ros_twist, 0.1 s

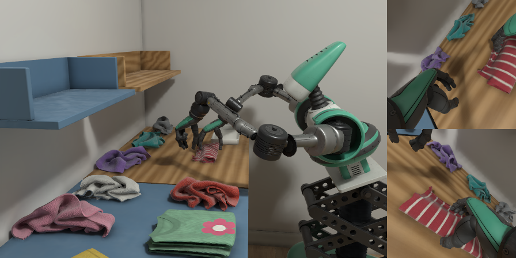R 607 -73 36, 0 0 -100, 100 5 0, 76, tips 15 2 124, 21 92 125, 4 93 125, -12 94 121, -28 95 107. L 672 135 99, -9 4 -100, -91 41 9, 24, tips 15 -27 124, 24 -66 125, 6 -67 125, -10 -40 66, -22 -39 60. Base. Camera 437 1544 511, 15 -96 -23, -99 -15 0

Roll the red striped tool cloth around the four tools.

right_twist: {linear: {x: 0.000, y: 0.002, z: -0.045}, angular: {x: 0.00, y: 0.00, z: 0.00}}
right_gripper: {position: 0.078}
right_thumb: {thumb_x: 0.000, thumb_y: 0.000, thumb_z: 0.000}
right_index: {index_x: 0.000, index_y: 0.000, index_z: 0.000}
right_middle: {middle_x: 0.000, middle_y: 0.000, middle_z: 0.000}
right_ring: {ring_x: 0.000, ring_y: 0.000, ring_z: 0.000}
right_little: {little_x: 0.000, little_y: 0.000, little_z: 0.000}
left_twist: {linear: {x: 0.000, y: 0.000, z: 0.000}, angular: {x: 0.00, y: 0.00, z: 0.00}}
left_gripper: {position: 0.024}
left_thumb: {thumb_x: 0.000, thumb_y: 0.000, thumb_z: 0.000}
left_index: {index_x: 0.000, index_y: 0.000, index_z: 0.000}
left_middle: {middle_x: 0.000, middle_y: 0.000, middle_z: 0.000}
left_ring: {ring_x: 0.000, ring_y: 0.000, ring_z: 0.000}
left_little: {little_x: 0.000, little_y: 0.000, little_z: 0.000}
cmd_vel: {linear: {x: 0.000, y: 0.000}, angular: {z: 0.00}}
